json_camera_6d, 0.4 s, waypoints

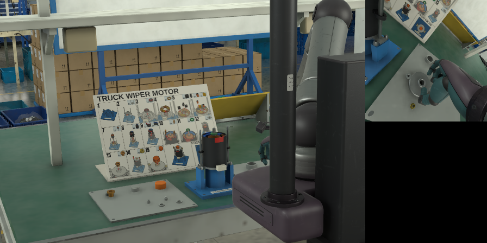R 282 151 1962, 2 97 26, -38 -23 90, 24, tips 17 20 107, 17 73 108, 6 43 74, -10 40 66, -22 38 59. Base. Camera 662, -3 -97 -24
{"arm": {"position": [0.282, 0.151, 1.962], "rotation": [-0.924, 0.116, -0.364, -0.381, -0.229, 0.896], "gripper": 0.024, "thumb": [0.017, 0.020, 0.107], "index": [0.017, 0.073, 0.108], "middle": [0.006, 0.043, 0.074], "ring": [-0.010, 0.040, 0.066], "little": [-0.022, 0.038, 0.059]}, "base": [0.000, 0.000, 0.000]}

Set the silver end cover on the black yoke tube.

{"arm": {"position": [0.283, 0.174, 1.969], "rotation": [-0.924, 0.119, -0.362, -0.381, -0.230, 0.896], "gripper": 0.024, "thumb": [0.017, 0.020, 0.107], "index": [0.017, 0.074, 0.108], "middle": [0.006, 0.043, 0.074], "ring": [-0.010, 0.040, 0.066], "little": [-0.021, 0.039, 0.059]}, "base": [0.000, 0.000, 0.000]}
